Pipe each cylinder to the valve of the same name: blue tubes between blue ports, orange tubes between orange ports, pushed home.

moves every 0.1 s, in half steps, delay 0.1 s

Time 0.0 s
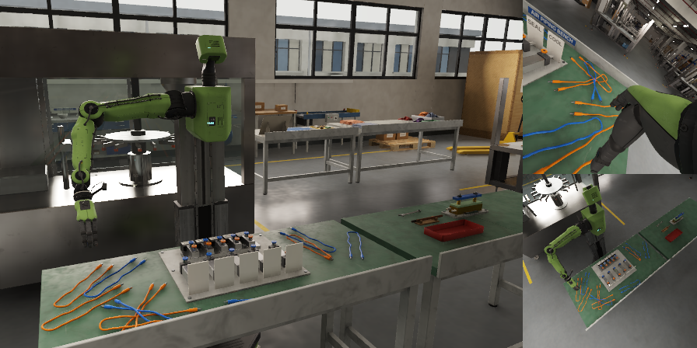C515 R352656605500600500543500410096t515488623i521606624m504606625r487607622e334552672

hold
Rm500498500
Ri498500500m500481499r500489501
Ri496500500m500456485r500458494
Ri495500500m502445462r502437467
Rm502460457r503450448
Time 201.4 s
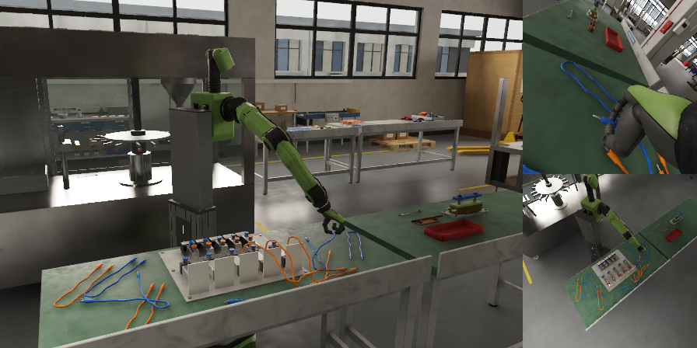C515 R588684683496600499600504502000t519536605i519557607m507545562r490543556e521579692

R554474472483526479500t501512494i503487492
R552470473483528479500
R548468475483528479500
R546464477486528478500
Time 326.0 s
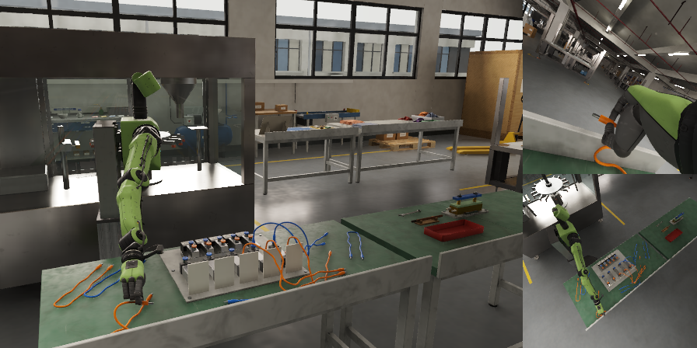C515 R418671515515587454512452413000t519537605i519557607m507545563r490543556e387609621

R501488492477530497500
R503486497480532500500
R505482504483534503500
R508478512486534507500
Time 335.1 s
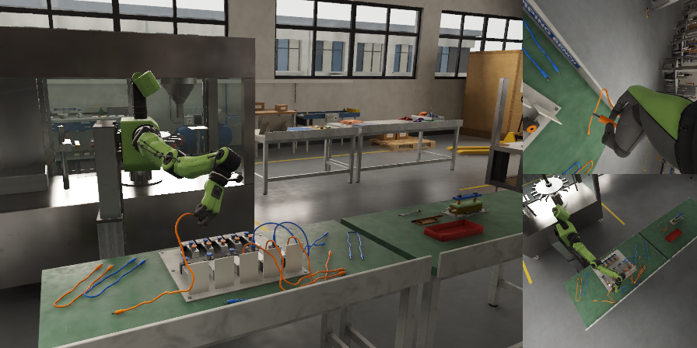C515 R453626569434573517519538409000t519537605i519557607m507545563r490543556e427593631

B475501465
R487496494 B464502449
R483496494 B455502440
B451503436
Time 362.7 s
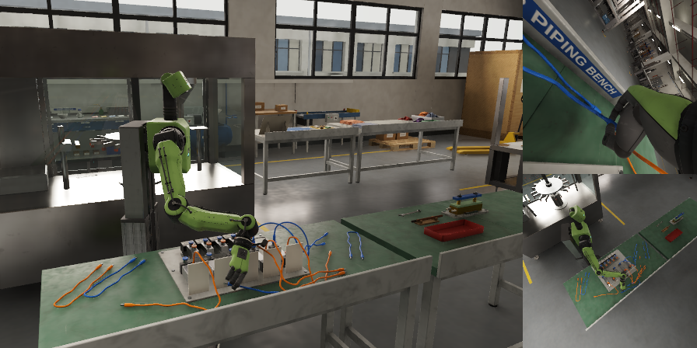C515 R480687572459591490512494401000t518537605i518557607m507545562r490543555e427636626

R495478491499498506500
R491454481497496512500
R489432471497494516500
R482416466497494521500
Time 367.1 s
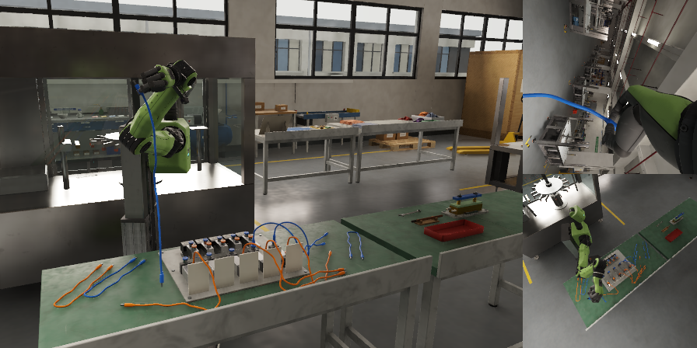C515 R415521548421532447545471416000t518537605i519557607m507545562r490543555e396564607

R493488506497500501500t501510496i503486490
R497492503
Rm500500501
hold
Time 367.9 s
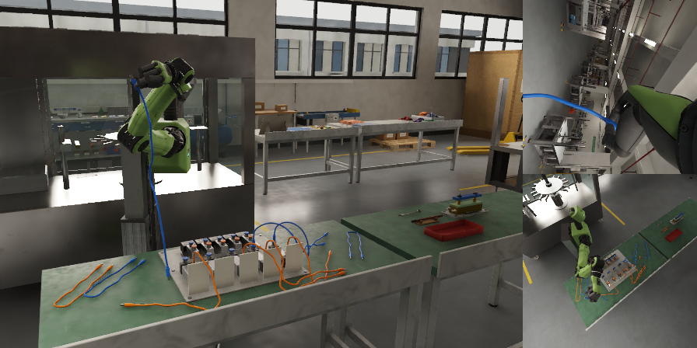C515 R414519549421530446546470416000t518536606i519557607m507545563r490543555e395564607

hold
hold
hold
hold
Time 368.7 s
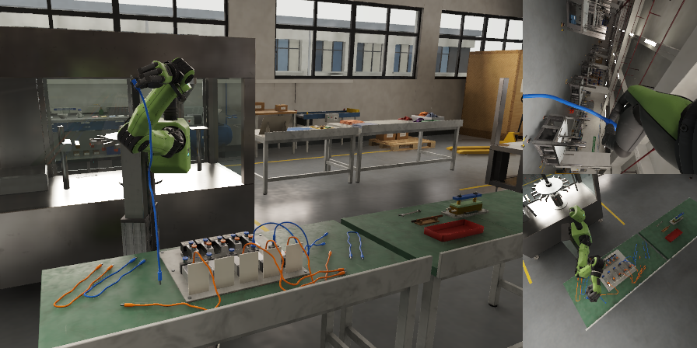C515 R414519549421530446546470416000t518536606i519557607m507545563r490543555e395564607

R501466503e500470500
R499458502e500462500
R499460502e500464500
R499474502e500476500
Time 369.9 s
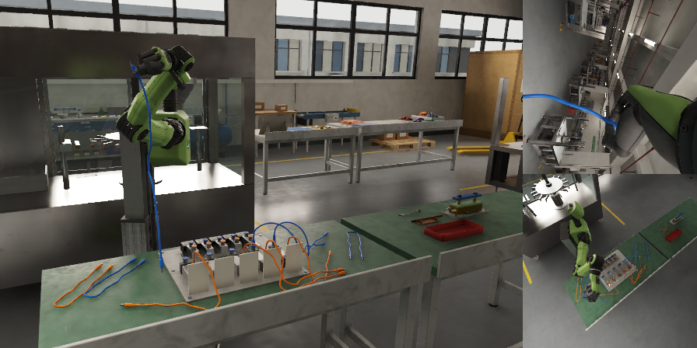C515 R414509549421530446546470416000t518536606i519557607m507545563r490543555e395554607

hold
B500500506
B500500519
R504500502 B500500536
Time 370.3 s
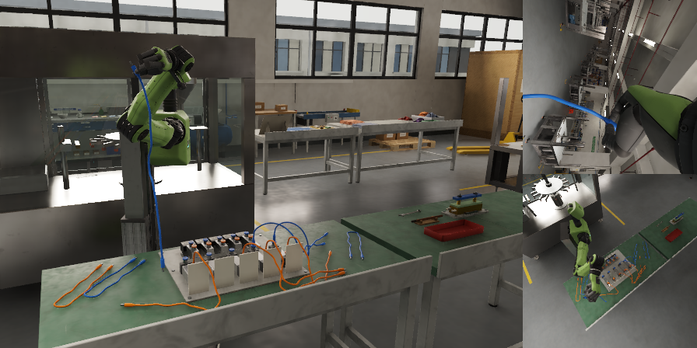C515 R415509549421530446546470416000t518536606i519557607m507545563r490543555e396554607

R507500503500498500500 B500500550
B500500560
R505498504 B500500566
B500500569
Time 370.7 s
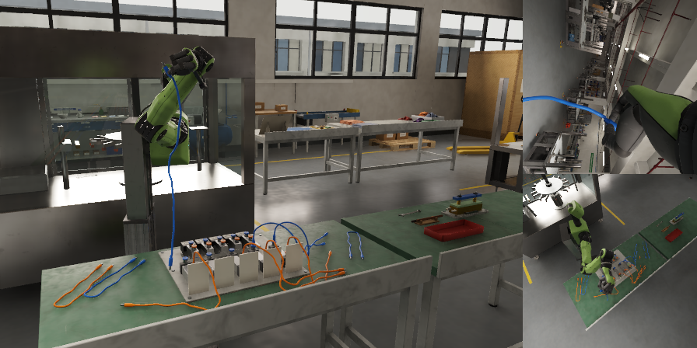C515 R441510554430530435558470424000t518536606i519557607m507545563r490543555e413555609

R499498502 B500500568
B500500563
B500500554
B500500543
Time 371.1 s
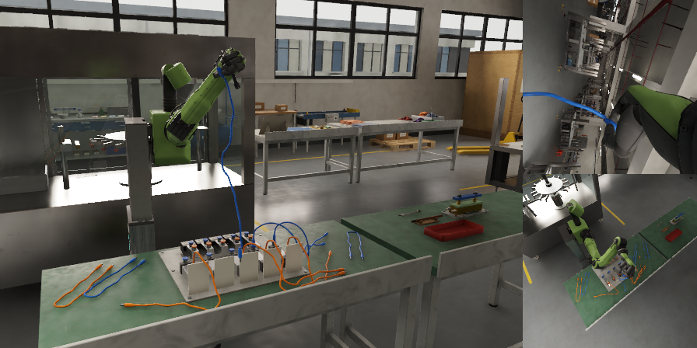C515 R480510571447530421574470439000t518536606i519557607m507545563r490543555e442555619

R496498500 B500500529
R494498499 B500500513
R493498497 B504500502
B512500498
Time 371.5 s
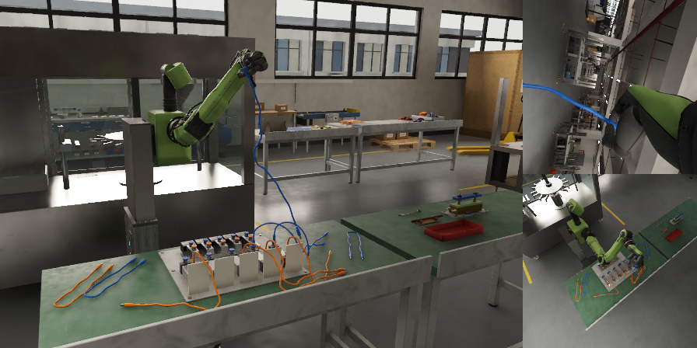C515 R491509579453530417578470445000t518536606i519557607m507545563r490543555e449555622

B521500499
B530500500
B539500500
B547500500
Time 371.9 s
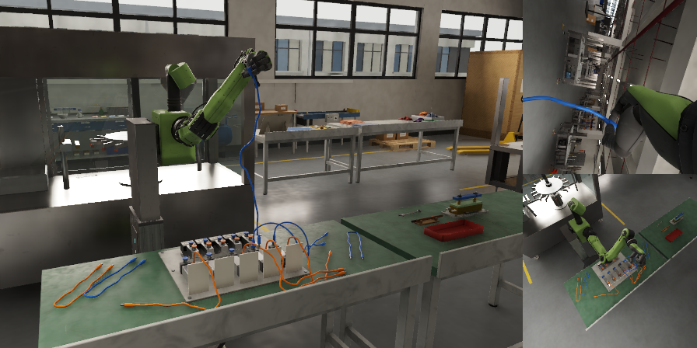C515 R499509582453530417578470445000t518536606i519557607m507545563r490543555e460555628

R503500503500502500500 B553500500
B558500500
B563500500
B566500500
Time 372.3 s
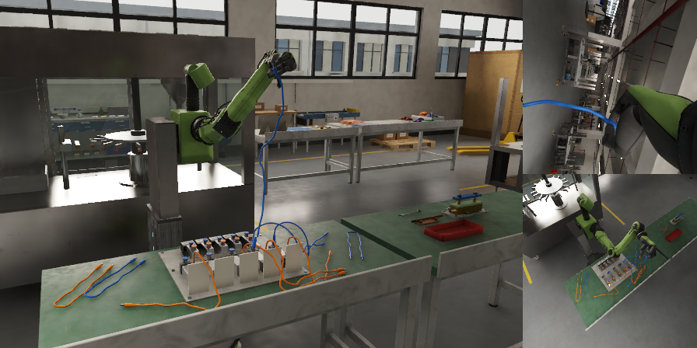C515 R521509593452530418577470444000t518536606i519557607m507545563r490543555e483554639

B568500500
B568500500
B567500500
B564500500
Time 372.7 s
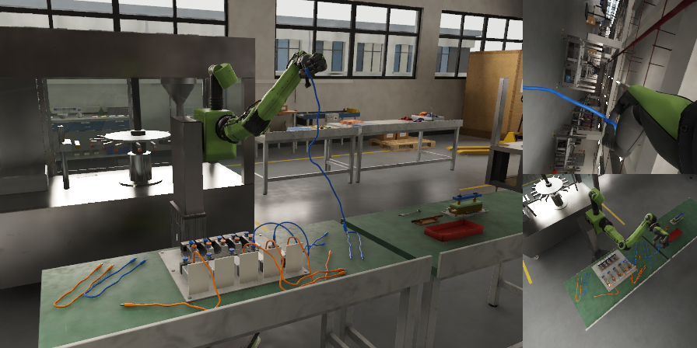C515 R545509604452530418577470444000t518536606i519557607m507545563r490543555e503554649

B560500500
B555500500
R495498498 B549500500
B541500500
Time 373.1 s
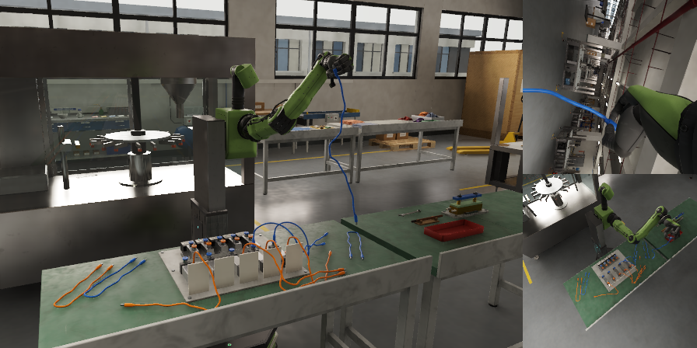C515 R572509617452530418577470444000t518536606i519557607m507545563r490543555e532554663

B534500500
B525500500
B515500500
B506500500
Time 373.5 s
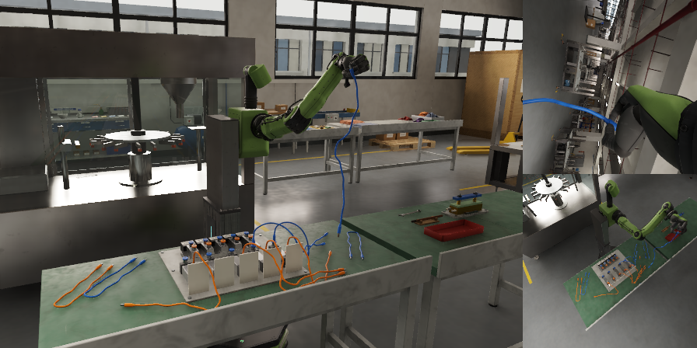C515 R584509623452530418577470444000t518536606i519557607m507545563r490543555e541554667

B501500495
B499500485
B499500473
R498500499 B500500463
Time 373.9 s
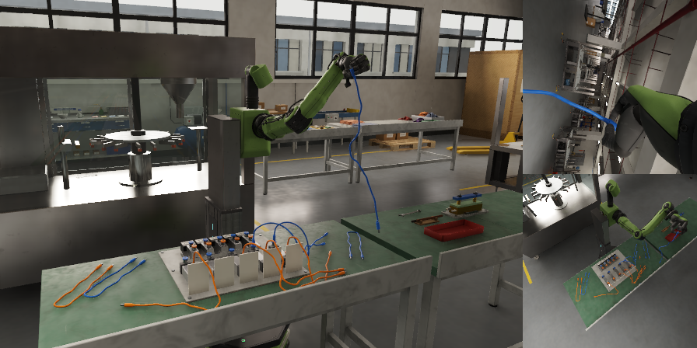C515 R580509621450530419576470442000t518536606i519557607m507545563r490543555e538554665

B501500454
B500500446
R496498500 B500500438
R494498499 B500500432
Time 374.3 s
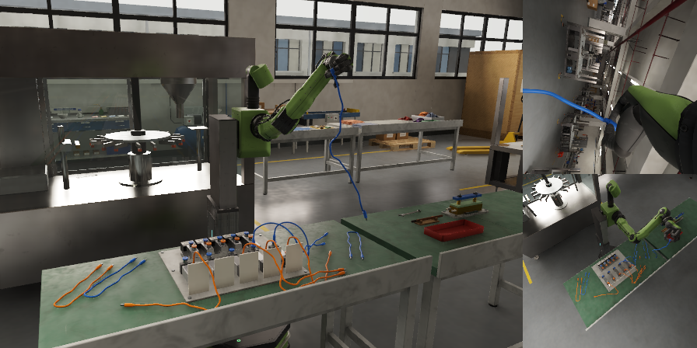C515 R556509608438530427566470431000t518536606i519557607m507545563r490543555e519554658

B500500428
B500500425
R499498502 B500500422
B500500422
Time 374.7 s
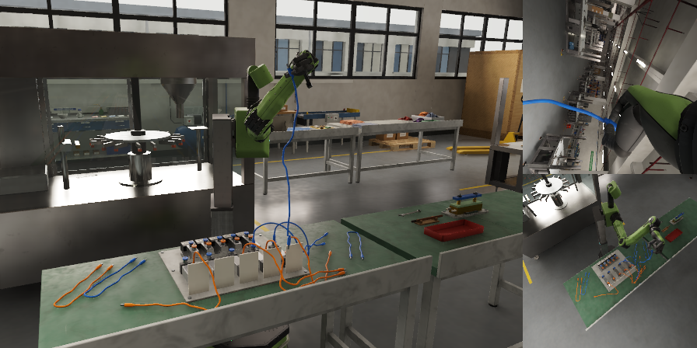C515 R521509596425530441552470420000t518536606i519557607m507545563r490543555e498554653

B500500423
B500500425
B500500429
B500500435
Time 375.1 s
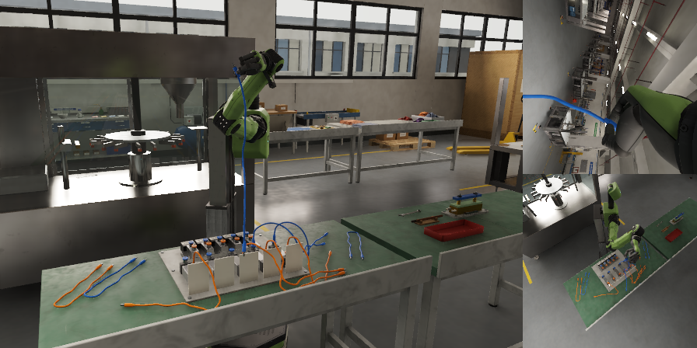C515 R477509592414530460531470410000t518536606i519557607m507545563r490543555e469554653

B500500441
R504500502 B500500449
B500500458
R504500502 B500500468
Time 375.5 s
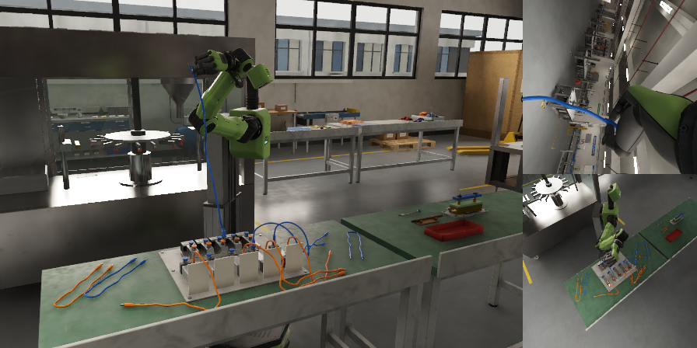C515 R440509597407530478513470405000t518536606i519557607m507545563r490543555e443555659

B500500478
R506500501 B500500488
hold
hold
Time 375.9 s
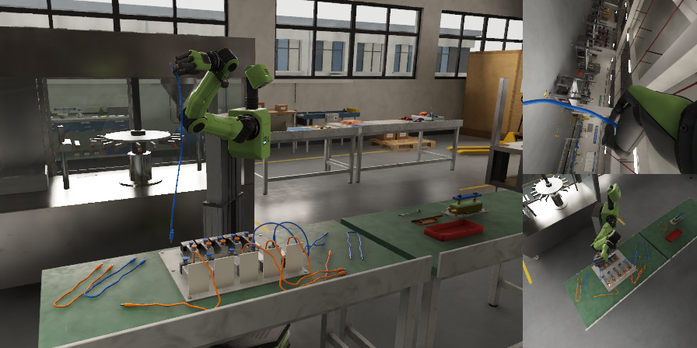C515 R430509600406530483507470405000t518536606i519557607m507545563r490543555e438555661

hold
hold
hold
hold
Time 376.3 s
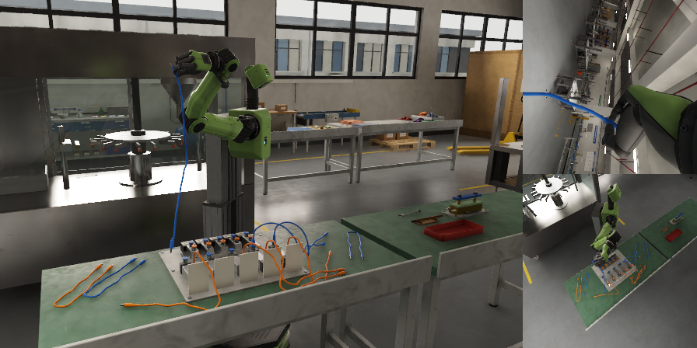C515 R431509600406530483507470405000t518536606i519557607m507545563r490543555e438554661

hold
hold
hold
R494506495507500503500
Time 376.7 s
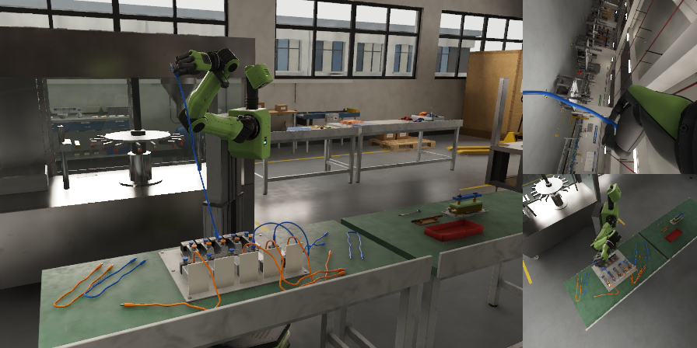C515 R431509600406530483507470405000t518536606i519557607m507545563r490543555e438554661

R488514488517500506500
R484518486519500506500
R484516486519500506500
R486514487517500506500
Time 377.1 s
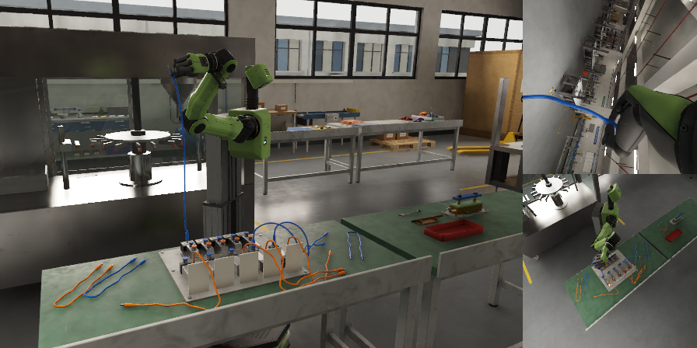C515 R429512598405529486508480402000t518536606i519557607m507545563r490543555e438556660

R487514490517498506500
R487514490517498506500
R486516487517498506500
R486516487516498507500
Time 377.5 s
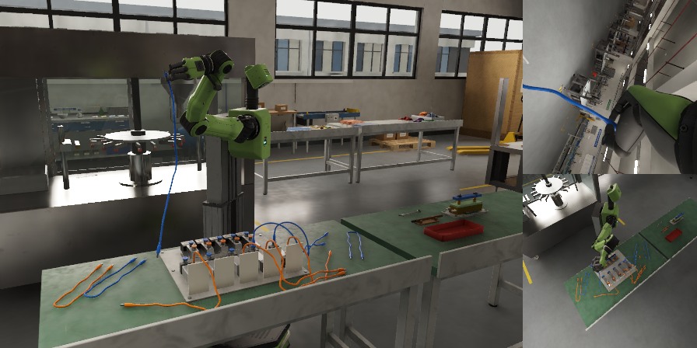C515 R425515595404526489510493401000t518536606i519557607m507545563r490543555e439557659

R485514489518498508500
R487514490516498507500
R485516489517498506500
R481522485525496509500
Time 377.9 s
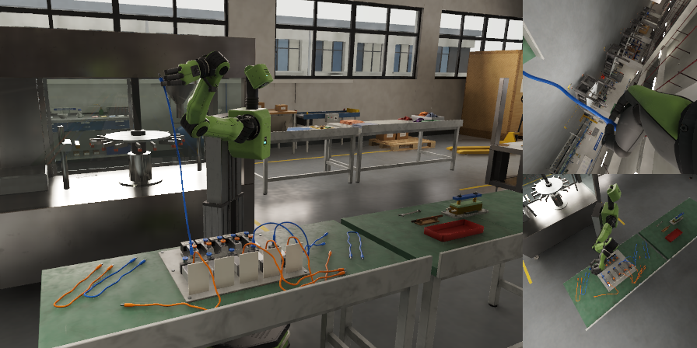C515 R421519592403522491511509401000t518536606i519557607m507545563r490543555e440559658

R475530478532494512500
R473534477534492513500
R473534477534492513500
R473534477534492513500
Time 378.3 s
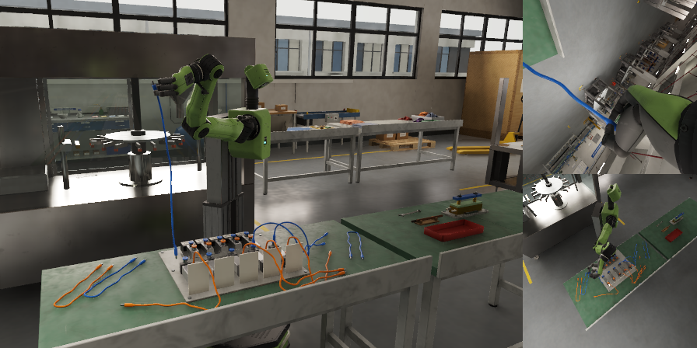C515 R417524588402516491513530406000t518536606i519557607m507545563r490543555e442560657

R474532480534490513500
R477532479533488515500
R477532479533488515500
R477534479533488515500
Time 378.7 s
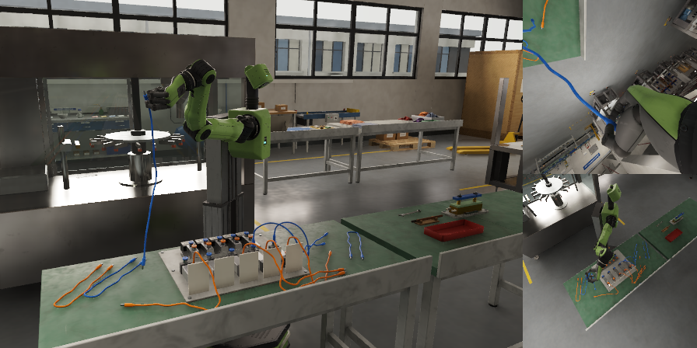C515 R411532583401509487516555418000t518536606i519557607m507545563r490543555e443562656

R476532480533488515500
R476532480532488516500
R478532481530488516500
R480530482530488516500
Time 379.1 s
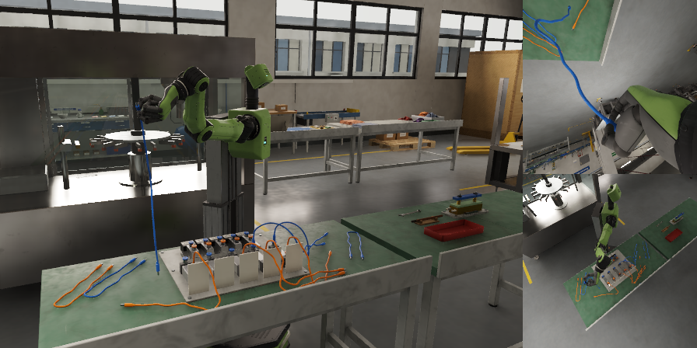C515 R405539577402501479515575436000t518536606i519557607m507545563r490543555e444563655

R480530482531486518500
R481528483531486518500
R481528483529488518500
R483526484529488519500
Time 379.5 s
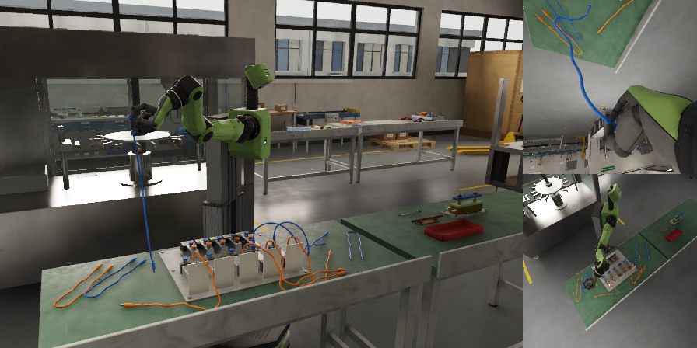C515 R401545573405495469509590457000t518536606i519557607m507545563r490543555e446563655

R482524486529488519500
R484524486528488521500
R484522486528490521500
R486520487529490524500
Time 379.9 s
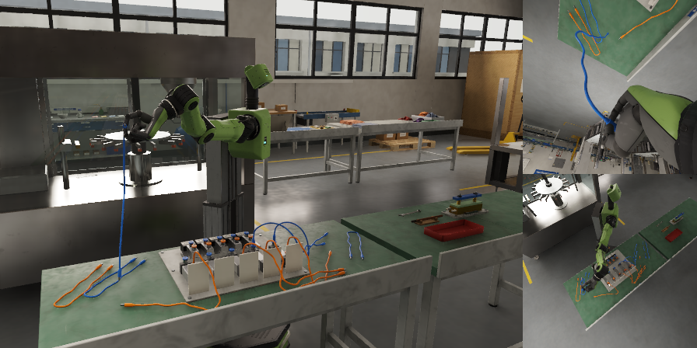C515 R396552568410488458496598480000t518536606i519557607m507545563r490543555e447564654

R486518487529490524500
R486518487527492523500
R487516490526492525500
R488514488525492527500t500512495i503485489r500500501
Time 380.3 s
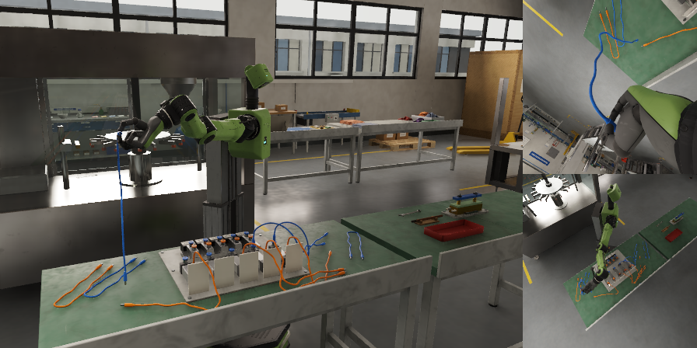C515 R394555565415483450481598498000t519536606i519557607m507545563r490543555e448564653

R490512489524492526500t500515492i504483486
R490508489524494526500t501518490i505481484
R490510489525494528500t502521488i505479482
R488508488522494529500t502523485i506477479
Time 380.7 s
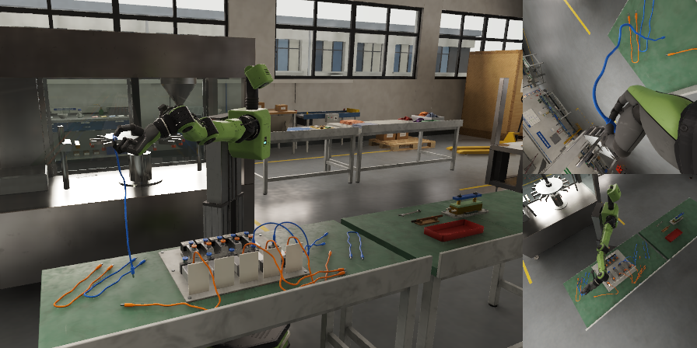C515 R391558562424476440459590516000t519536606i519556607m507545563r490543556e450565652

R488506488519494530500t503526483i507475477
R489506486519494530500t502525483
R490506487519494530500
R490504487517492531500t501521487i506477480m500500499r500500499
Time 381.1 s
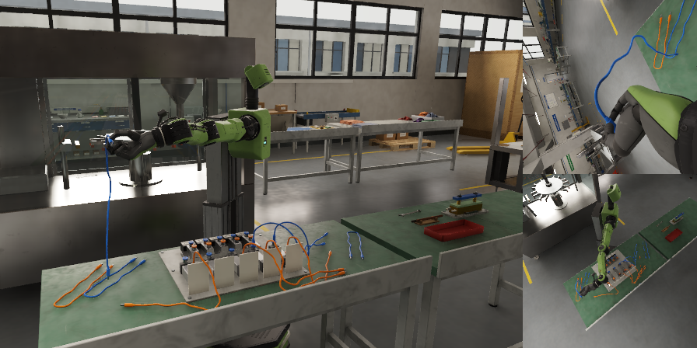C515 R389559559433469432438574527000t519537606i519557607m507545563r490543556e452567652

R491506485516492533500t500517490i505480483m500501498r500501498
R493512486514490533500t499513494i504483487
R493516486513490530500t498509496i503486490e505524498
R498510490509494519500m500500501
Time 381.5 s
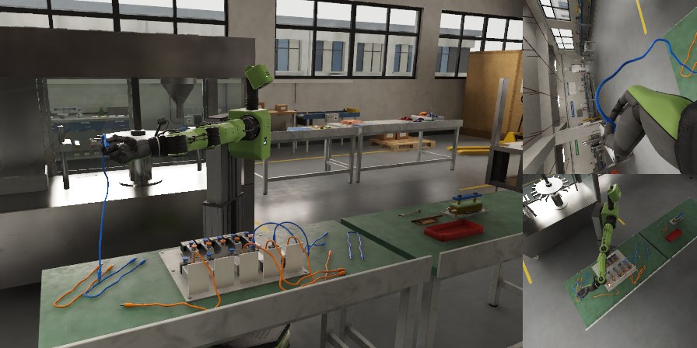C515 R387562555447463424421553530000t519536606i519557607m507546561r490544554e453572651

Rr500500501
Rt500512494i503485488m500499501
Rt500511495i503486490r500499501
hold
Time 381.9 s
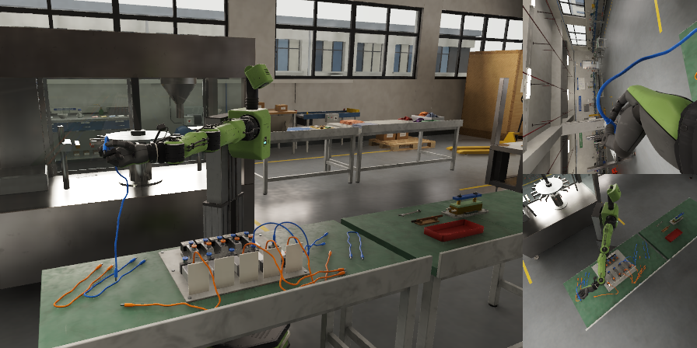C515 R387562554450462422417548530001t518536606i519556607m507546562r490544555e454573651

hold
R499498502
R499498502
R499498502
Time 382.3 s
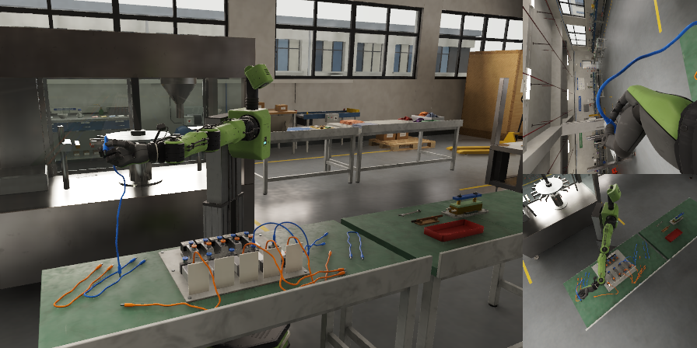C515 R387562554450462422417548530000t518536606i519556607m507545562r490543556e454572651

hold
hold
hold
hold
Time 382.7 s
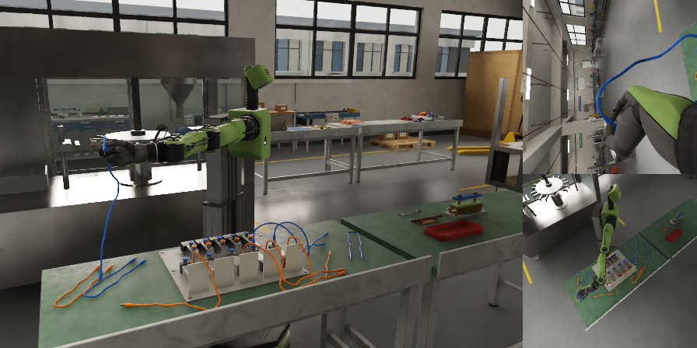C515 R387562554450462422417548530000t518536606i519556607m507545562r490543556e454572651

hold
R498516495506494511500
R494534489514490524500
R488546488517488525500t501514493i504484487m500500501
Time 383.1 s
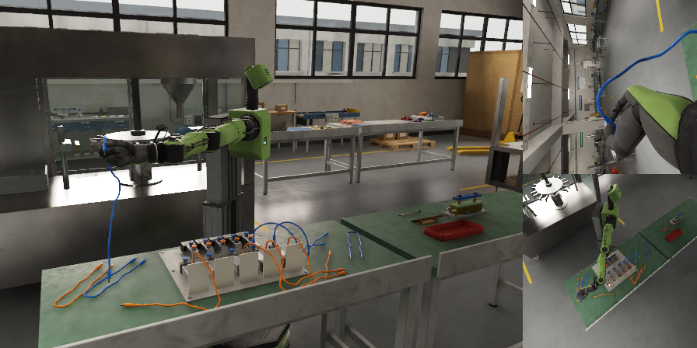C515 R387565553454461420414542529000t518536606i519556607m507545562r490543555e453576651

R484552493516488523500t500511495i503486490
R476558500517488521500
R468564508518488519500t500512494i503485489
R460570515517490516500t501516492i504483486
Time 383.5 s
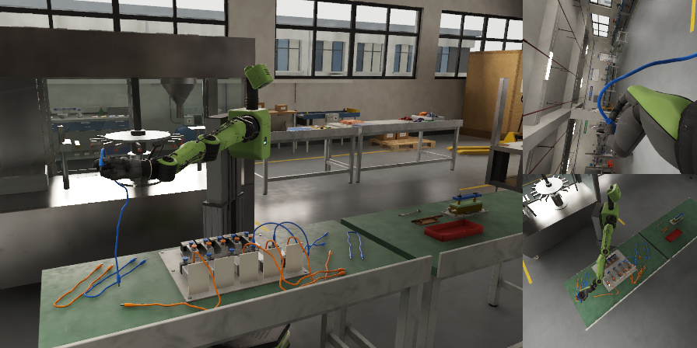C515 R384575552467465413407525525000t518536606i519556607m507545563r490543555e451582652

R453572523518492513500t501515492m500500499
R445572530519496511500t500511495i503486490
R442568537518498508500
R439558543516498507500
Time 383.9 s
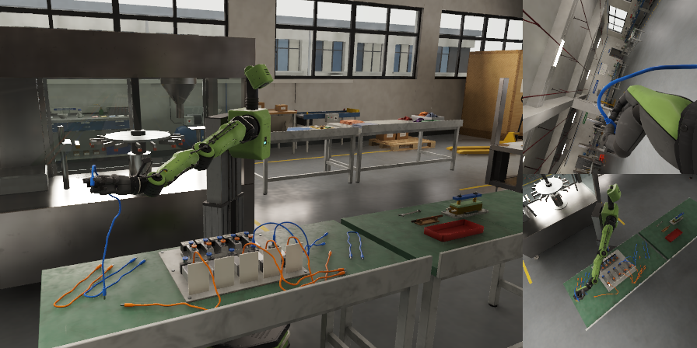C515 R372593557476476406403511522000t518536606i519556607m507545562r490543555e442593658

R438548545515500507500
R440538546514502504500
R444530543512502503500
R451520537509502504500
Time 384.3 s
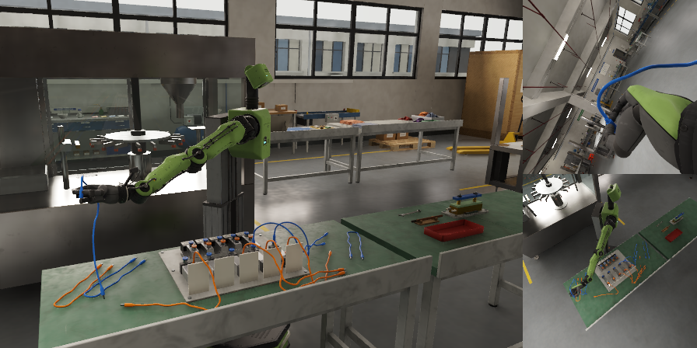C515 R359604567476485404403504523000t518536606i519556607m507545562r490543555e434595664

R456518535509502504500
R463510529507502503500
R469504526505502502500
R478504521
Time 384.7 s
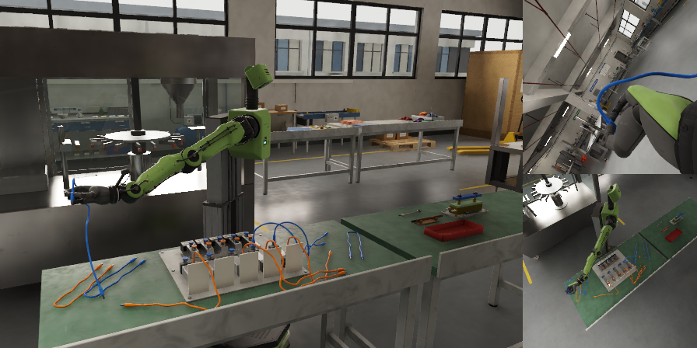C515 R350607573476490404403501524000t518536606i519556607m507545562r490543555e430597667

R485502515502502501500
R489502510
R495500506502500501500
hold
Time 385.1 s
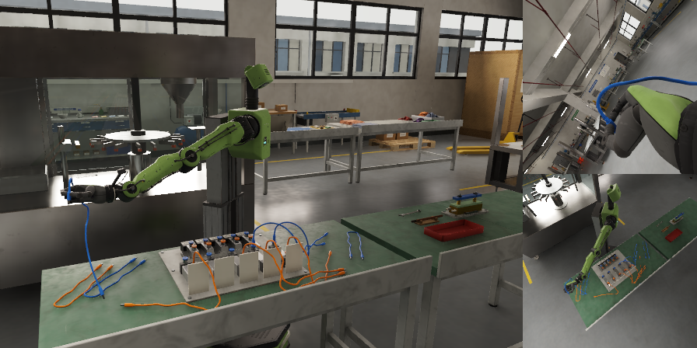C515 R346608577475491404403500525000t518536606i519556607m507545562r490543555e428596669

hold
R500500500
hold
hold
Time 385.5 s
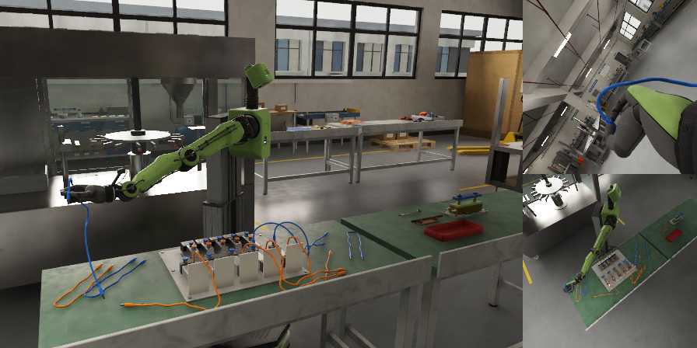C515 R346608577475492404403499525000t518536606i519556607m507545562r490543555e428597669

hold
hold
R511520500505500502500
R521544496513500506500
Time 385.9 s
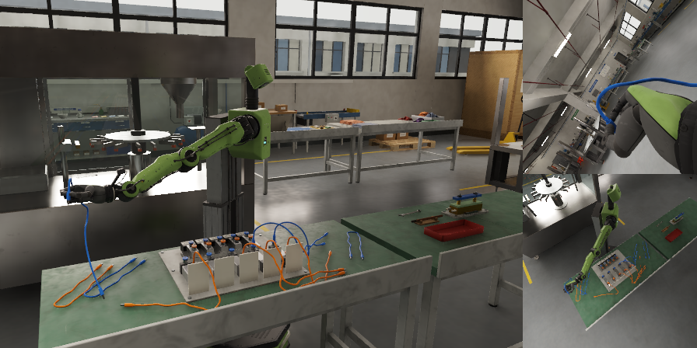C515 R346608577475492404403499525000t518536606i519556607m507545562r490543555e428597669

R532566497518498508500
R542580499522498510500
R549584504522498510500
R554582507523498508500
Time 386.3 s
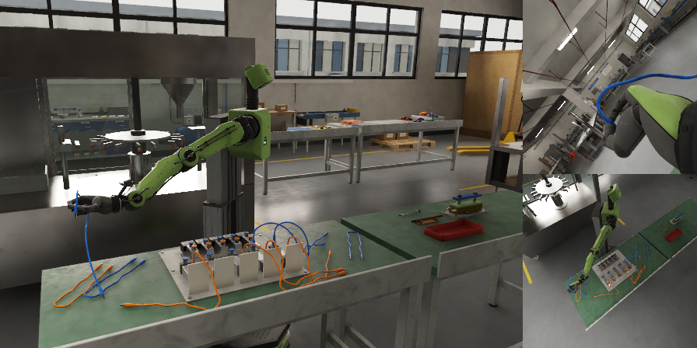C515 R354624576476504403403489524000t518536606i519556607m507545562r490543555e427597670

R558580513521498507500
R560578518517498506500
R563574521516496503500
R566568525516496503500
